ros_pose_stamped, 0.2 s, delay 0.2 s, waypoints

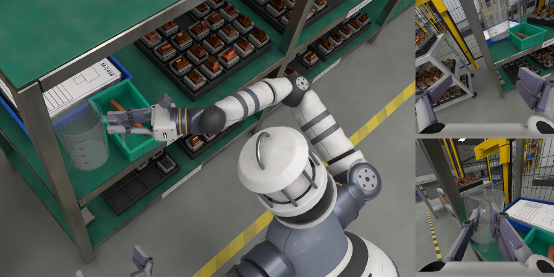R 595 180 778, 64 75 -15, 72 -66 -19, 20. L 353 386 727, 91 -10 -40, -24 -92 -31, 120. Camera 95 493 1737, 30 -41 -86, -67 -73 12
right_pose: {position: {x: 0.5955, y: 0.1804, z: 0.7777}, orientation: {x: -0.718, y: -0.248, z: -0.562, w: 0.328}}
right_gripper: {position: 0.0205}
left_pose: {position: {x: 0.3532, y: 0.3856, z: 0.7270}, orientation: {x: -0.816, y: 0.190, z: -0.542, w: 0.065}}
left_gripper: {position: 0.1200}

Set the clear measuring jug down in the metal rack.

right_pose: {position: {x: 0.6099, y: 0.2141, z: 0.7520}, orientation: {x: -0.688, y: -0.247, z: -0.622, w: 0.280}}
right_gripper: {position: 0.0000}
left_pose: {position: {x: 0.3535, y: 0.3847, z: 0.7269}, orientation: {x: -0.816, y: 0.191, z: -0.542, w: 0.063}}
